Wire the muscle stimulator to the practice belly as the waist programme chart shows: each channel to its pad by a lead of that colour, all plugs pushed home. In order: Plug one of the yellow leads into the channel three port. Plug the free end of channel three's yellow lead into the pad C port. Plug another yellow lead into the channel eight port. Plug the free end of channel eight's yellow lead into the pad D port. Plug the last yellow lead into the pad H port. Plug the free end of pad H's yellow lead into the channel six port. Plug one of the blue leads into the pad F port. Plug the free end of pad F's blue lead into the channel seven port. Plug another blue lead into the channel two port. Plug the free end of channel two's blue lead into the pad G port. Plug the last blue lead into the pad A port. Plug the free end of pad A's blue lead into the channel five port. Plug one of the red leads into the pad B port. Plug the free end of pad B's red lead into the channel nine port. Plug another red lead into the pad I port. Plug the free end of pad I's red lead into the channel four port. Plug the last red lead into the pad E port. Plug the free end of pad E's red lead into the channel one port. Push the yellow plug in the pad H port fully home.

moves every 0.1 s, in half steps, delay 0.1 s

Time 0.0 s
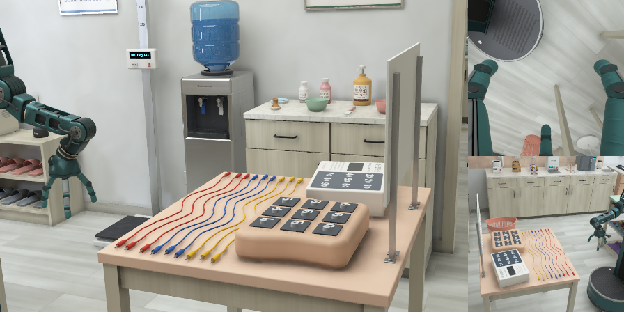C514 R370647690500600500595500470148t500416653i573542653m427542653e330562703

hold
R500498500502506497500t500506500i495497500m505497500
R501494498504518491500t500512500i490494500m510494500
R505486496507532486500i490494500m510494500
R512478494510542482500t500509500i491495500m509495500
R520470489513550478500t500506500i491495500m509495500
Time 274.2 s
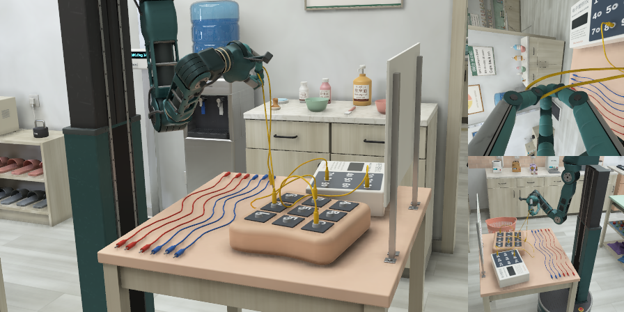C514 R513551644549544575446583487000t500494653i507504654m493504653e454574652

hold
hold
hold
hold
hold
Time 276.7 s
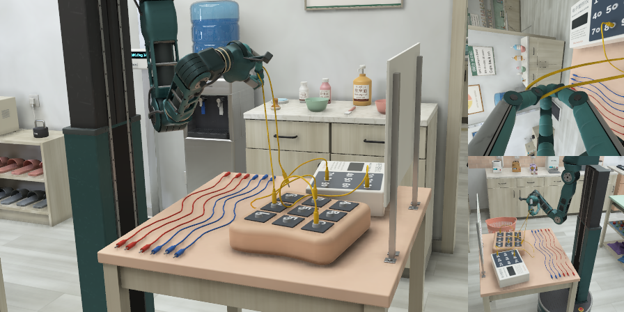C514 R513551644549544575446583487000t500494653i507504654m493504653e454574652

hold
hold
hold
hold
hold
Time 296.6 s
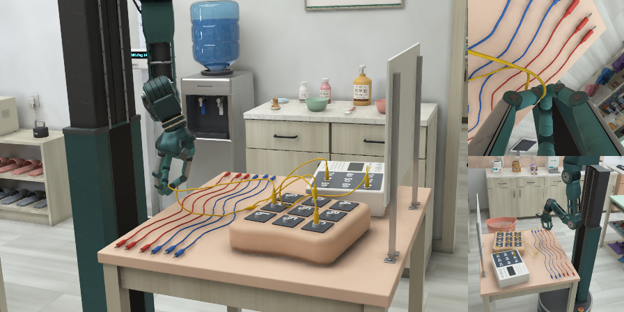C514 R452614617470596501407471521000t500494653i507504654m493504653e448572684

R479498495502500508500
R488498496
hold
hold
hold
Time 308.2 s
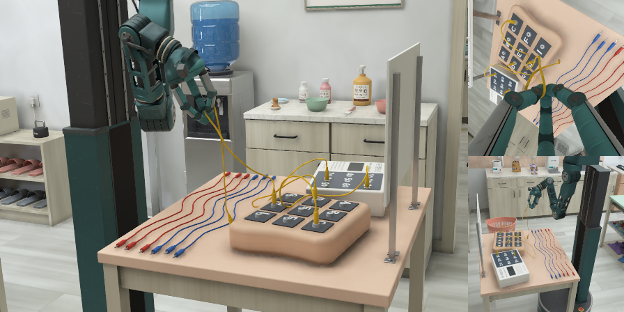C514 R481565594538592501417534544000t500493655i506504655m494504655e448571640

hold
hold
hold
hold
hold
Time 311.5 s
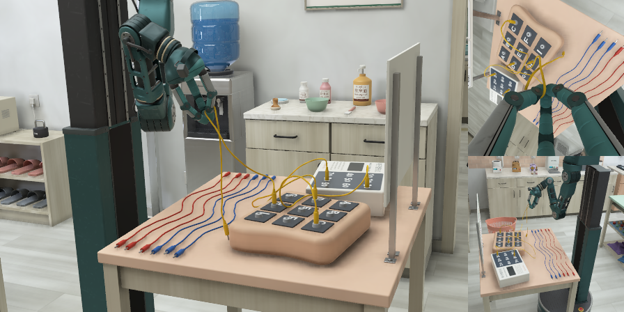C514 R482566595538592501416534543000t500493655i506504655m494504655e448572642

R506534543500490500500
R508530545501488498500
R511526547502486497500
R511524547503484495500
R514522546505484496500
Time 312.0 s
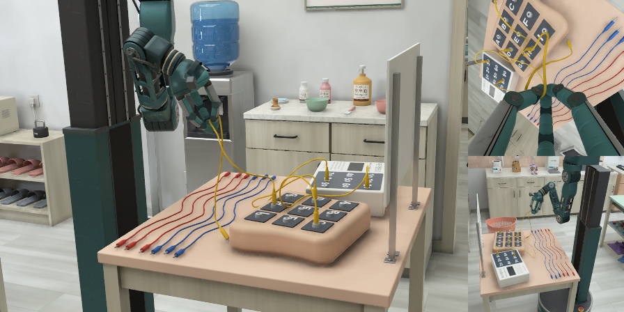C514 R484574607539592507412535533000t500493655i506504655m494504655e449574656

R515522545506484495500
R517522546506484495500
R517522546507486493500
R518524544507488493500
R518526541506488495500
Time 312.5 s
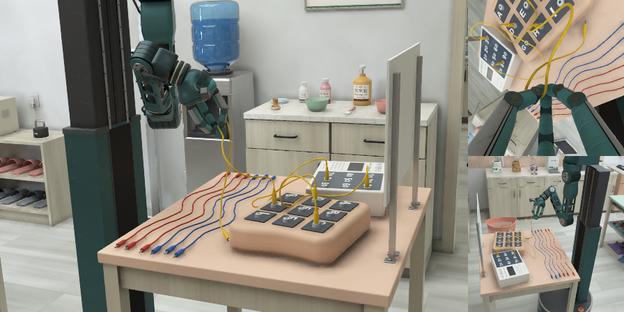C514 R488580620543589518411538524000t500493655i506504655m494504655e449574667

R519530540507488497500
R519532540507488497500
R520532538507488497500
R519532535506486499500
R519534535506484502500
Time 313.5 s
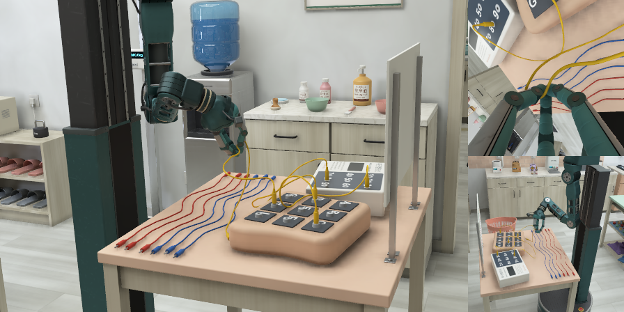C514 R499598640531588537406534498000t500493655i506503655m494504655e445573678

R522534535497470505500
R524530536494468505500
R527528535489468505500
R527524535488468504500
R525520537488466504500
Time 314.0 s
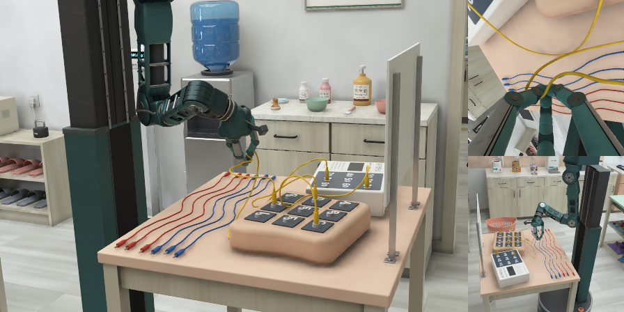C514 R505606649515592537409528469000t500493655i506504655m494504655e442573674

R525518537486468503500
R525516537486468503500
R523512538487468501500
R524510536487468501500
R520510534487472501500
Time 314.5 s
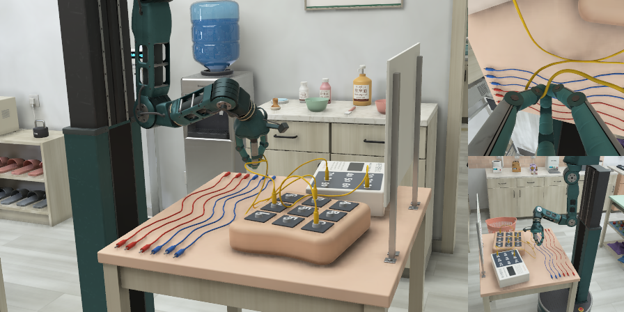C514 R511611659503596528422520440000t500493655i506504655m494504655e442574668

R514506522493482500500
hold
R500500500
hold
hold
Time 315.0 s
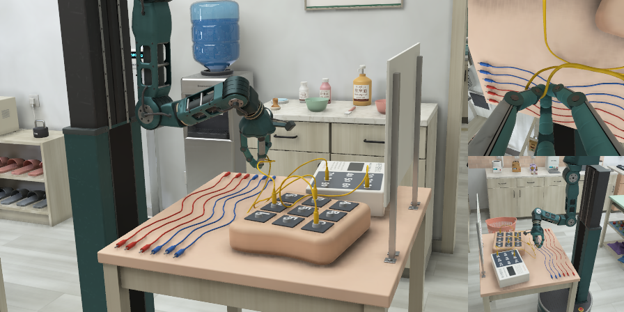C514 R512611662501597525427517433000t500493655i506504655m494504655e443574667

hold
hold
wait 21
R495506507496490502500
R491510513494480505500t500506496i491495494m508496495
R487512518494474505500t500492498i505503497m495503497
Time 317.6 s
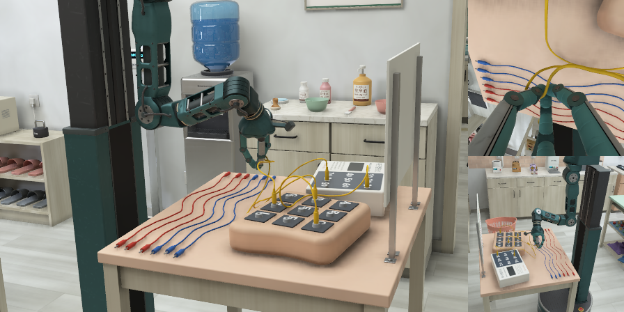C514 R511613663497597522432515428000t500493655i506504655m493504655e444574666

R487512518494474505500t500482499i516509498m484509498
R487512518494474505500t500483499i518510498m483510499
R487512518494474505500t500481499
R486512520492474504500t500487498
R486512520491476503500t500490498m497502500
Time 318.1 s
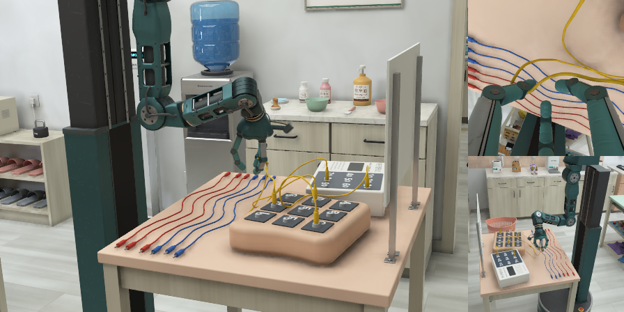C514 R507616667488598514451507413039t500470652i523513652m477513653e445574665

R487512522492476502500
R487512522492478502500t500495500i499499500m502499499
R486512524490478500500t500502500i494496498m507496497
R485510529490478500500t500506500i489494496m512493496
R484510533490478500500t500507499i487493495m512493495
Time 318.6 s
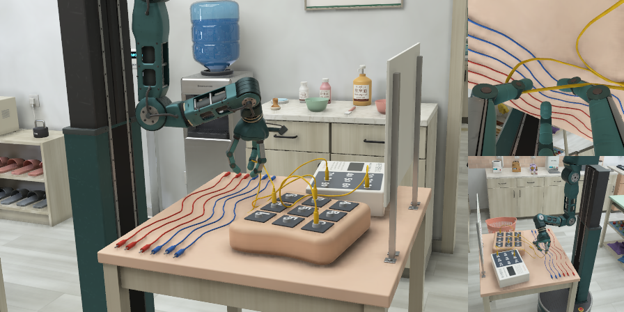C514 R504619671486599503468498405032t500474649i522512651m481511650e443574665

R485510536491478499500t500503500i489493495m509495496
R485510539491476499500i492496498m504497499
R485508539493476500500t500495503i496498500m500500502
R489506534t500492504i498499501m497502503
Ri498499501
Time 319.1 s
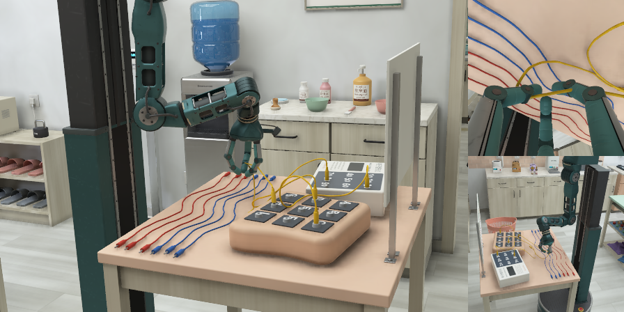C514 R501621675487599494481492402016t500485647i517510651m488507649e441574664

R497500525500492500500m498501502
Rt500491504i498499500
R497498522i498499500m499501501
R502490511502498504500
R508480498504504505500m500500501
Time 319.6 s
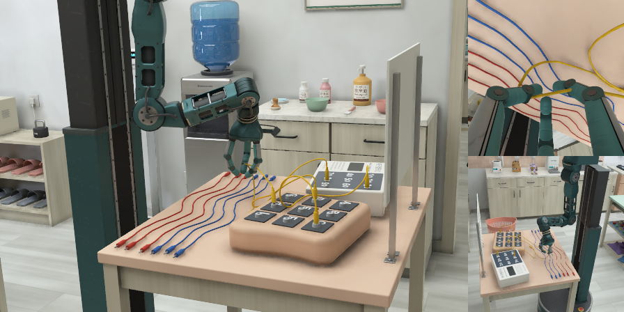C514 R502621674486599496479493402018t500485649i518510652m486508651e441574664

R512476489507506505500
R511478484507506505500
R508484488502504504500
Rt500495502
R500498500
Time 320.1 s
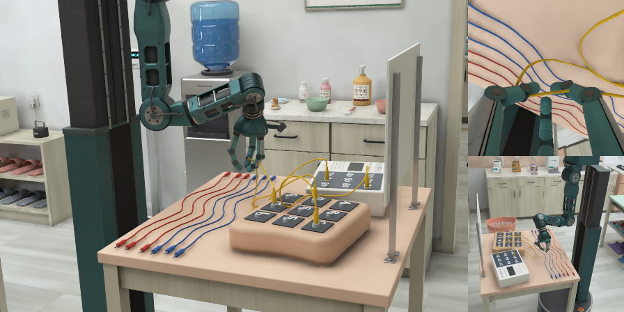C514 R504616671482598501474496404018t500480650i514508651m486508652e446574664

hold
Ri501501501
R501500506
Rt500500502i501501502m500500501
Rt500515502i501501505m500500504
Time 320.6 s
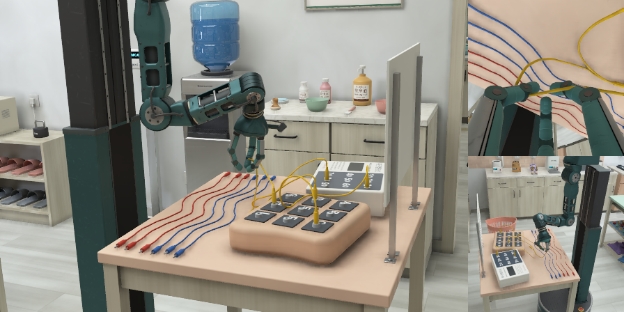C514 R504616671482598500474496404018t500480651i514508652m486508652e446574664

Rt500536496i501501508m501500506
Rt500546487i500500507m499501508
Rt500540483i498499504m501500505
Rt500523487i496498501m500500503
Rt500512491i495497500m502499500
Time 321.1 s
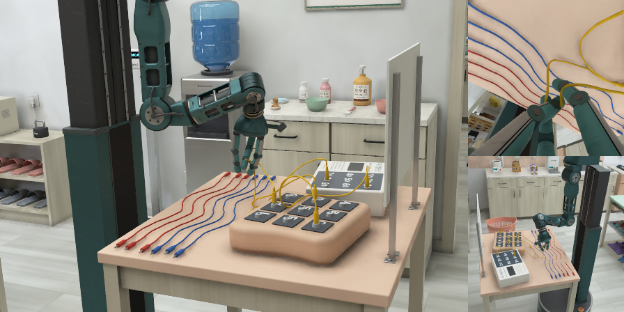C514 R504616671482598500474496404027t500528641i516509661m484509661e446574664

Rt500510491m501500500
Rt500510491i499499501
Rt500509492
Rt500509492
Ri498499500
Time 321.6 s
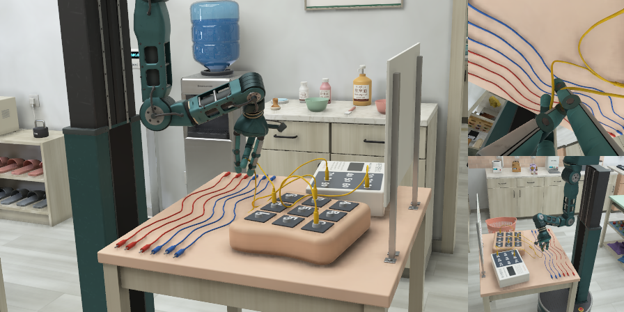C514 R504616671482598500474496404031t500534636i518510663m485509661e446574664

R503492482496506492500t500508492i497498499
R507482459487512484500
R508476442482516477500
R507476437480518476500t500507492i498499499
R508476435480518476500i499499499
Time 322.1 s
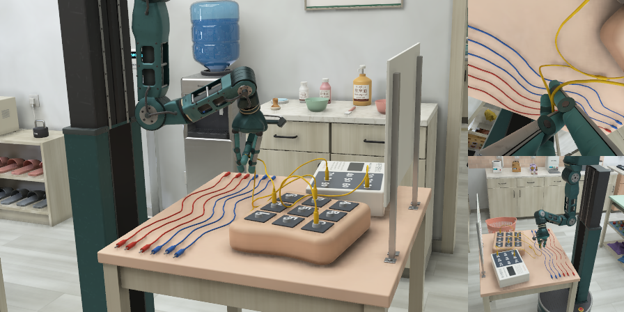C514 R506612660496600491463490408030t500540630i511506661m485509661e441574666

R509478438482516477500t500501499i499500499
R505484457486512485500t500499501i508505501
R503494482t500498503i510506501
Rt500497503i512507501
Rt500496504
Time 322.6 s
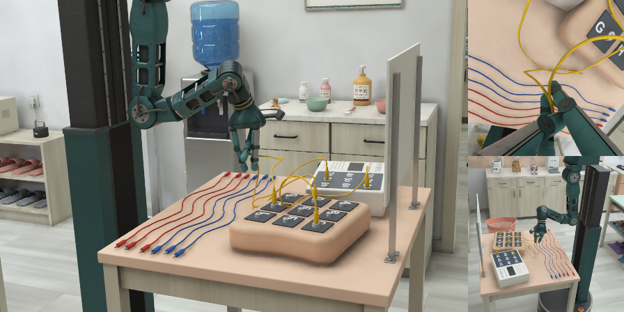C514 R507609651506598482454486412032t500539631i514508661m485509661e438574668

Rt500496503i503502501
Rt500497503i499499501
Rt500496504i499499501m498501501
Rt500475518i511506502m486508502
Rt500444527i531518500m466520500
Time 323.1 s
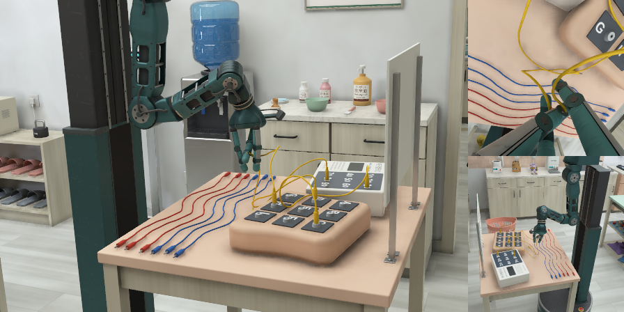C514 R507609651506598481454486412032t500530640i519511662m482511662e438574668

Rt500414522i548528493m456525495
Rt500403502i545526489m459524492
Rm474515492
Rt500460490i516509493m482511492
Rt500484493
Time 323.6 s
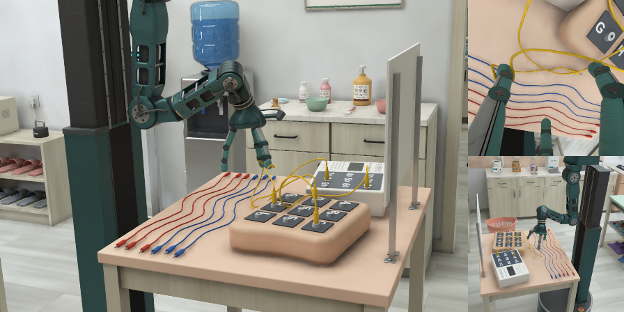C514 R507609651506598481454486412142t500421656i570541654m434538656e438574668

Rt500495496
hold
hold
hold
hold
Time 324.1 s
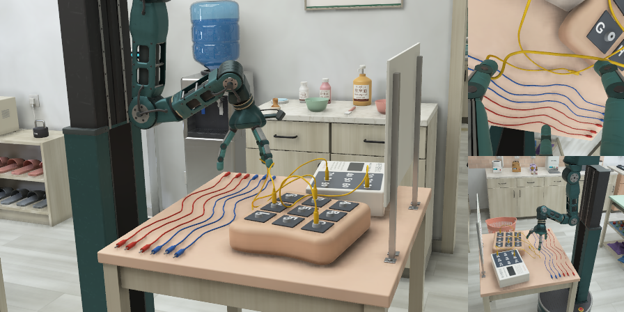C514 R507609651506598481454486412148t500416652i573542653m427542652e438574668

hold
hold
hold
hold
hold
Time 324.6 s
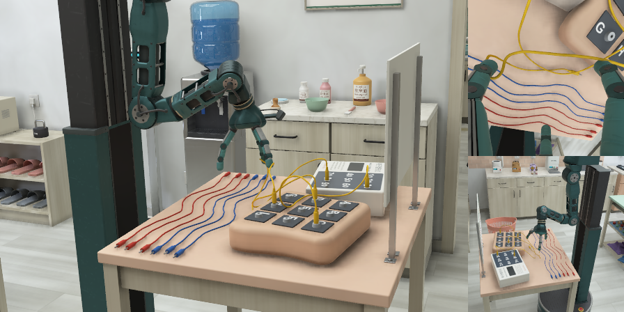C514 R507609651506598481454486412148t500416652i573542653m427542652e438574668

hold
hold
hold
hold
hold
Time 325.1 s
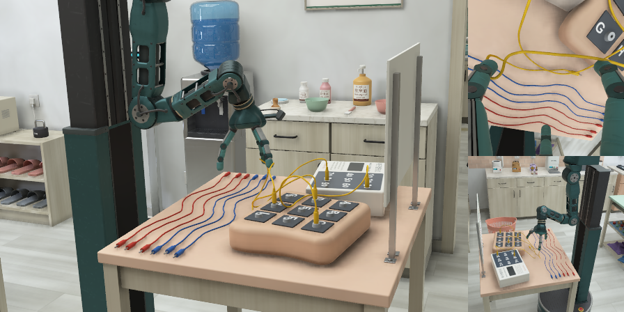C514 R507609651506598481454486412148t500416652i573542653m427542652e438574668

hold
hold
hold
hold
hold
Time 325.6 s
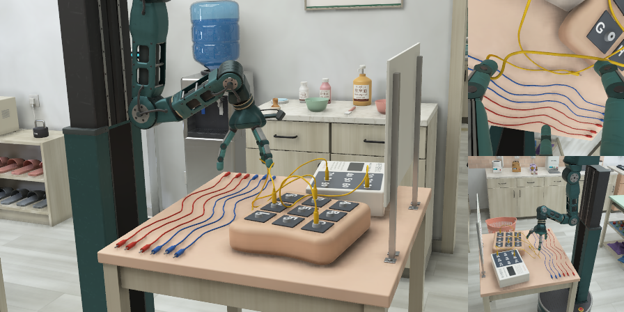C514 R507609651506598481454486412148t500416652i573542653m427542652e438574668

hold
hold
R508488498495496489500
R518476495490490479500
R525474495488484475500
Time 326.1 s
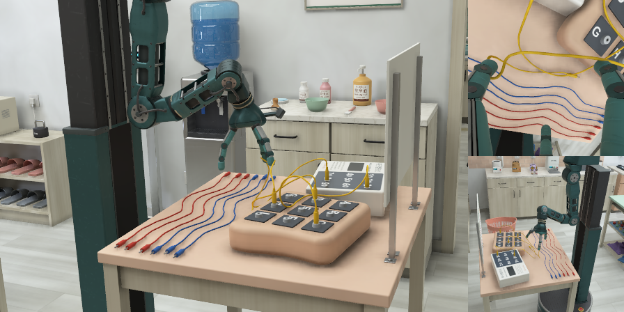C514 R510606650514597479456487411148t500416652i573542653m427542652e437573668

R531478494489480478500
R533488494490476486500
R535496495492472494500
R533504498493468500500
R530510502491468503500
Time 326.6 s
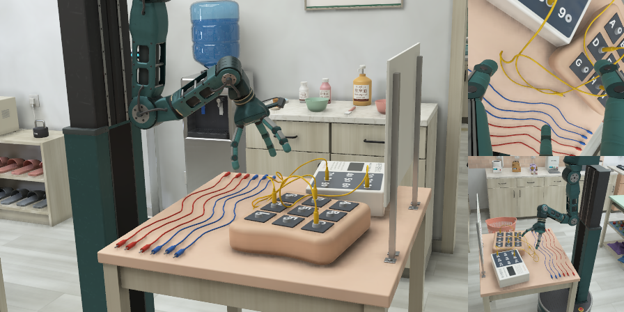C514 R519603649530592476476483404148t500416652i573542653m427542652e440574667

R525514505491468506500
R523518509492470509500
R522522510492470512500
R521528515494470513500
R516532519498472510500
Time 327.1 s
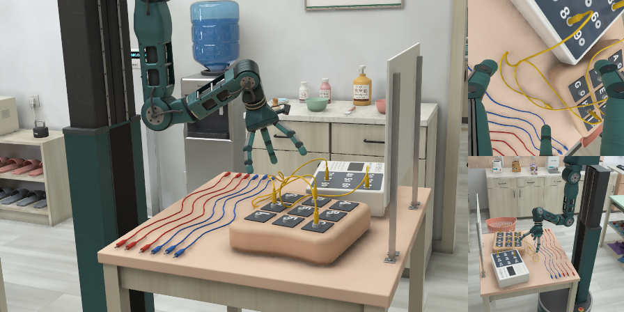C514 R525609652529593477505475403148t500416652i573542653m427542652e450574663

R512532521499478509500
R505520513499486504500
hold
hold
R500500500
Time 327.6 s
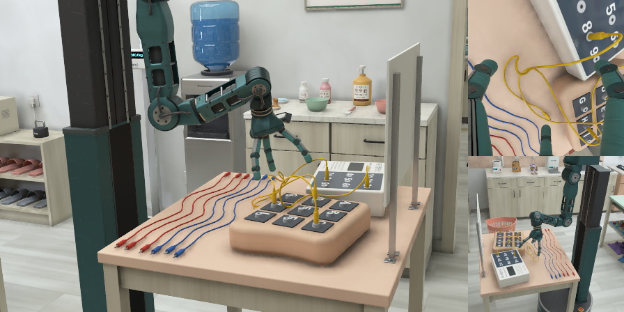C514 R526613655528594480517474405148t500416652i573542653m427542652e452574663

R499496502500502500500t500504500i498499500m503498500
R489476505498506496500t500510500i493496500m508495500
R479456510492510490500t500513500i490494500m511494500
R471452514488506489500t500511500i490494500m510494500
R470462516485496490500t500507500i491495500m510494500
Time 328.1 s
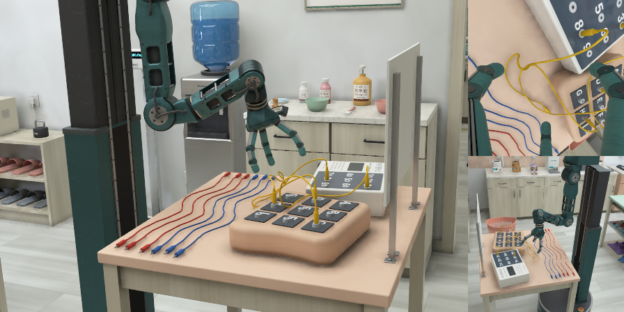C514 R523606656531591474511469406127t500429652i563536653m438536652e447574664

R474480516480478491500t500505500i490494500m510494500
R479498517476460493500t500504500i490494500m510494500
R481512516473452496500t500505500i490494500m510494500
R483518515473450501500t500507500i490494500m511494500
R485520511474450502500t500508500i490494500m510494500
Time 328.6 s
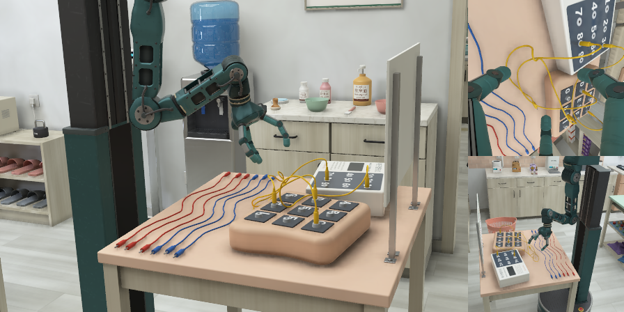C514 R517605660546583468538449423100t500437653i549528653m453527652e436573663

R489522509473450503500t500509500i490494500m510494500
R489524505475450505500t500509500i490494500m510494500
R491524503474450506500t500509500i490494500m510494500
R490522500474450506500t500508500i489494500m510494500
R491522499474450506500t500511500i489494500m510494500
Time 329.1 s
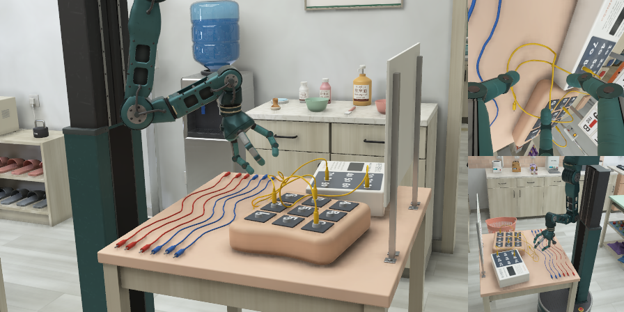C514 R515612662558577474570437467065t500451653i533519653m469518653e431572661

R492520497475450507500t500512500i489494500m511494500
R493518495474450509500t500512500i489494500m510494500
R495516494474452509500t500512500i489494500m511494500
R495514494475452512500t500512500i495497500m505497500
R493512493474452513500t500512500i494497500m505497500
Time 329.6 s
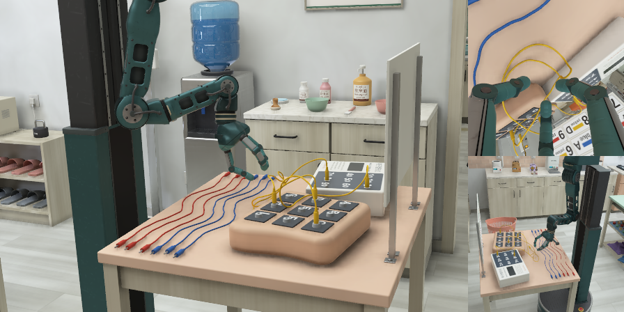C514 R513616661561577483579440511034t500468653i520511653m481511653e428572659

R491510492474452513500t500512500
R490510490474452516500t500502499i494497498m505497498
R488508489473454518500t500504498i491495496m509495496
R487506486474454521500t500503500i500500499m499500500
R484506484472456522500t500505499i498499499m502499499
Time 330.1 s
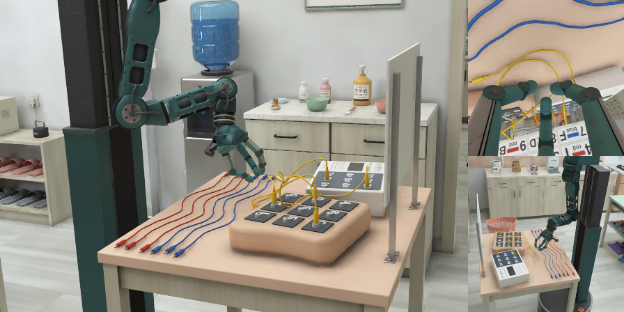C514 R510618658555583489572460558016t500479651i512507651m488507650e428572658

R479504481471458524500t500507498i495497498m505497498
R477502477470460526500t500500501i503502501m497502501
R475498473471462528500t500500501i501500500m500500501
R473494469469462530500t500498502i506503503m494503503
R471490465467464530500i503502502
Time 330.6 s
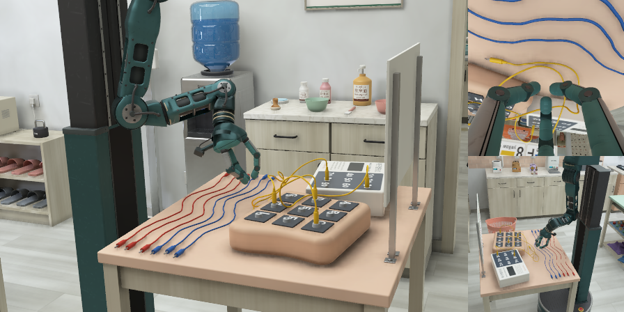C514 R503619651538591483549495587017t500481652i514508651m486508652e427571657

R472488463467466530500
R473484462466468532500
R477478460464470531500
R482470459463472533500
R490464459463474533500
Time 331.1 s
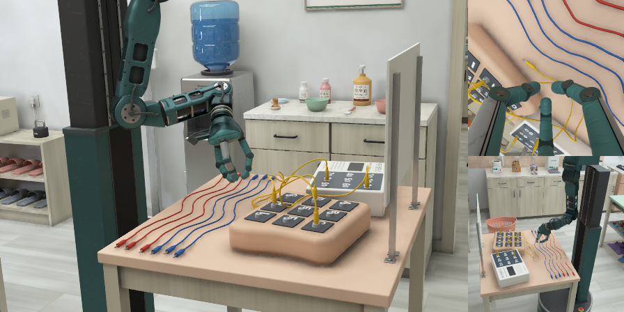C514 R496613640519591463518534592020t500481653i516509653m484509653e427571655

R499456463462482534500
R506454467463490533500
R511480481474498523500
R510516490487504515500
R506546495
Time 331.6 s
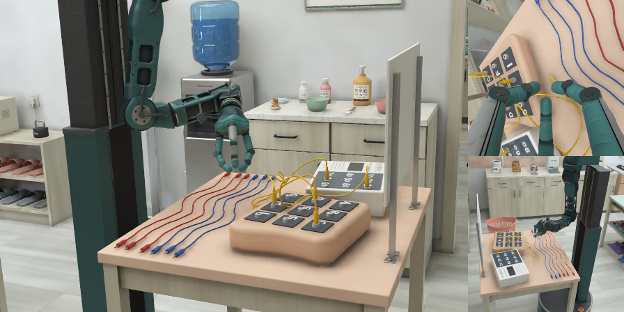C514 R497607633501581441500559581020t500481653i516509653m484509653e434573658

R504562498
R503570499
R504566498
R503542499
hold
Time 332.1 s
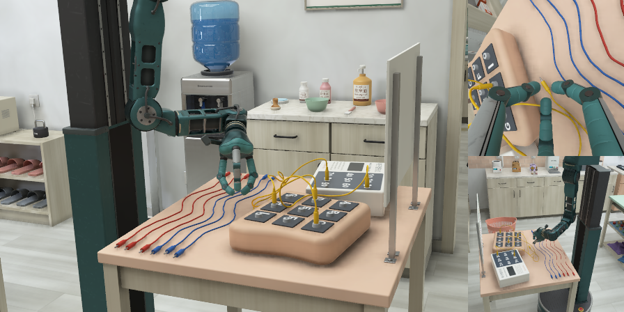C514 R498622632500581441500559581020t500481653i516509653m484509653e437573659

hold
hold
R490508486493508500500
R484518474487518501500
R484526470482520502500
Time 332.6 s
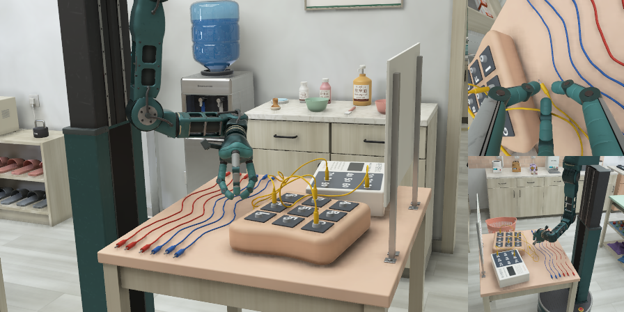C514 R496624629497578437505563578020t500481653i516509653m484509653e438574660

R491532474479518502500
R501536484476512503500
R513538492476504503500
R527526497483500503500
R538514497
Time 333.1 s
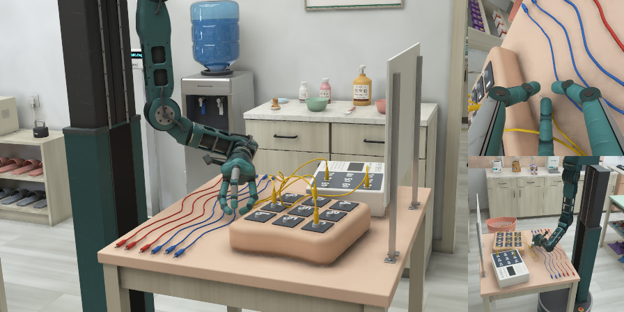C514 R497632625489564424509577563020t500481653i516509653m484509653e451574664

R544506496
R542506495
R527510497
R508514498
R500514500
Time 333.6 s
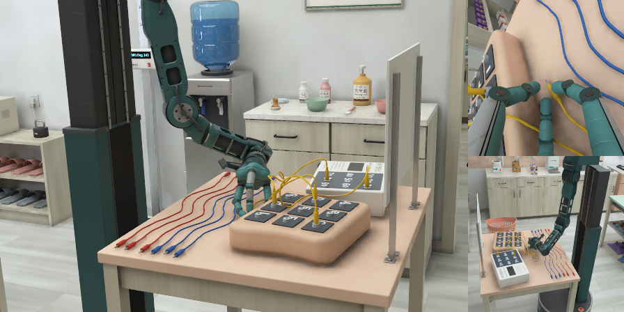C514 R506635624489564424509577563020t500481653i516509653m484509653e461574666

R499514502
R500512500
R500512500
hold
R498510499t500501499i501501500m499500500
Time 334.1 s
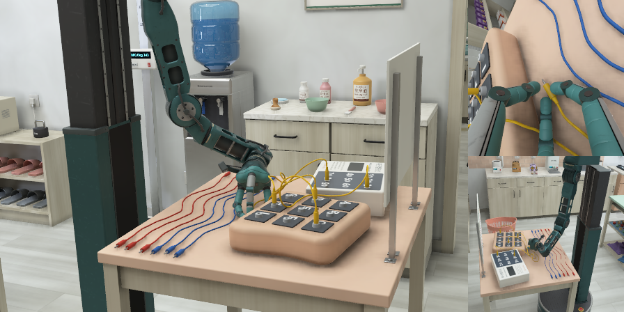C514 R506636624489564424510577563017t500481653i514508652m486508652e463573667

R498512499t500501500i502501501m499501501
Rt500503500i500500501m500500501
Rt500502499i499500500m501499500
R497512498t500506498i495497498m505497498
R497514498t500508496i491495495m509495495
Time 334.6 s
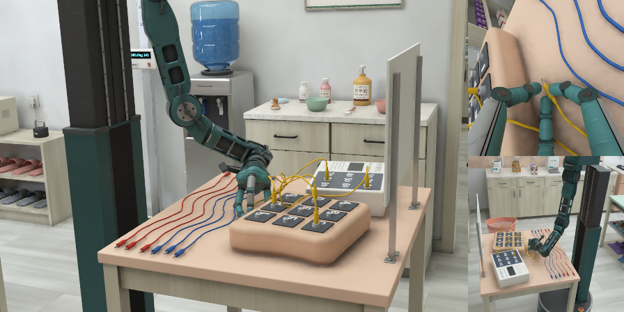C514 R506637624490564424510577563011t500485651i512507650m488507651e463573667

Rt500505498i494497498m506497497
R497514498t500504498i492496497m508495496
Rt500502499i492495496
Rt500502499m509495496
hold
R497506498t500501500
R497498498
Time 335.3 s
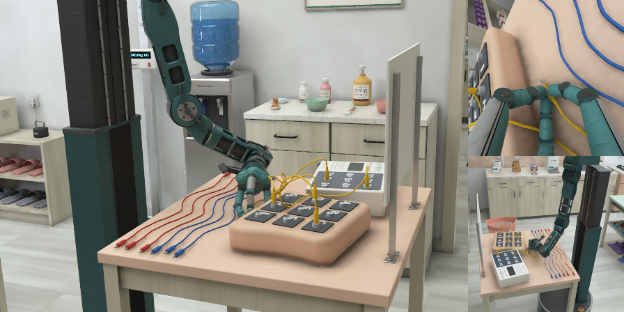C514 R506637624490564424510577563005t500492648i510506650m489506650e463573667

R493490500503500502500
R486482503504500501500t500501500i491495496
R474478509508496498500m510494495
R463476515511492498500
R456476518516488499500t500501500i490494495
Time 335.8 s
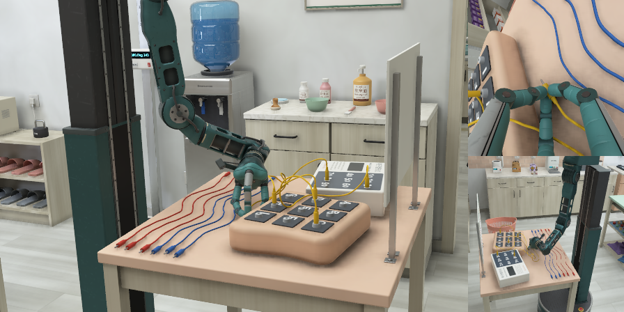C514 R502634626491568427508573567004t500493648i511506651m489506651e451575664

R454476517516488499500
R472486509511492498500
R491494503
hold
R502500501499500502500
